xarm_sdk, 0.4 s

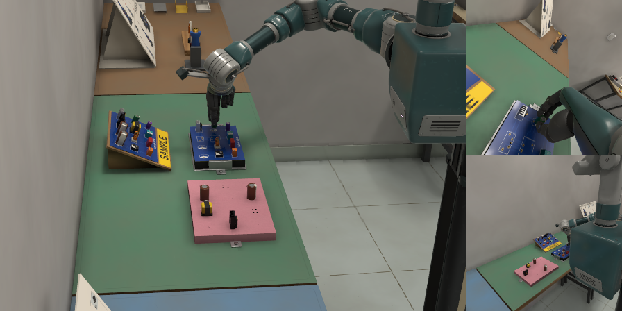R 496 -400 61, 0 -2 -100, -2 -100 2, 8, tips 15 34 124, 24 56 125, 6 57 125, -10 43 56, -22 42 51. Base. Camera 575 1558 954, -6 -89 -46, -100 6 3
arm.set_servo_cartesian([495.9, -400.0, 61.4, 179.1, -0.2, -1.3])
arm.set_gripper_position(69)
arm.move_thumb(15.1, 33.8, 124.2)
arm.move_index(23.6, 56.0, 125.3)
arm.move_middle(6.2, 57.3, 125.3)
arm.move_ring(-10.4, 43.0, 56.1)
arm.move_little(-21.9, 41.7, 51.2)
base.move(0.0, 0.0, 0.0)

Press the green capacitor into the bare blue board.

arm.set_servo_cartesian([495.9, -399.6, 53.8, 179.2, -0.2, -1.4])
arm.set_gripper_position(0)
arm.move_thumb(17.7, 46.0, 120.3)
arm.move_index(22.2, 48.8, 122.6)
arm.move_middle(5.8, 51.5, 122.4)
arm.move_ring(-10.7, 42.6, 55.6)
arm.move_little(-21.5, 41.6, 51.2)
base.move(0.0, -0.1, 0.0)
